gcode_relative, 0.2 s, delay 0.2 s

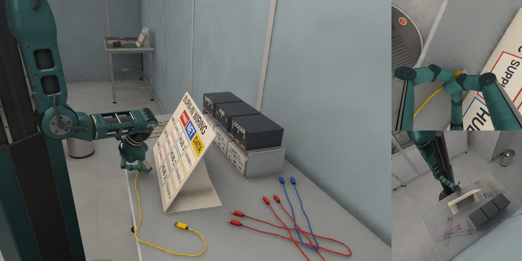R 133 276 24, -5 41 -91, 75 62 23, 14, tips 0 -15 137, -10 -6 127, -17 10 138. Base. Camera 659 -443 596, -35 83 -42, 91 40 3

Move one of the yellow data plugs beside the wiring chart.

G91 G1 X-7.3 Y9.0 Z-9.6 A-0.3 B0.2 C0.2 S0.0
